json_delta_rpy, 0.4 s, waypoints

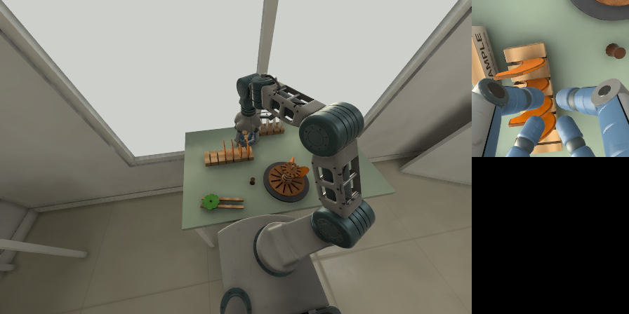R 500 10 190, 3 -1 -100, -57 82 -3, 25, tips 0 -22 157, 22 0 157, 0 22 157, -22 0 157. Base. Camera 13 150 725, 59 -11 -80, -18 -98 0

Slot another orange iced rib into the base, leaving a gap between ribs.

{"arm": {"position": {"x": 34.8, "y": 91.3, "z": -19.6}, "rotation": {"roll": -0.2, "pitch": -3.7, "yaw": 8.5}, "thumb": {"thumb_x": 0.0, "thumb_y": -0.1, "thumb_z": 0.0}, "index": {"index_x": 0.4, "index_y": 0.0, "index_z": 0.2}, "middle": {"middle_x": 0.0, "middle_y": 0.4, "middle_z": 0.1}, "ring": {"ring_x": -0.4, "ring_y": 0.0, "ring_z": 0.1}}}
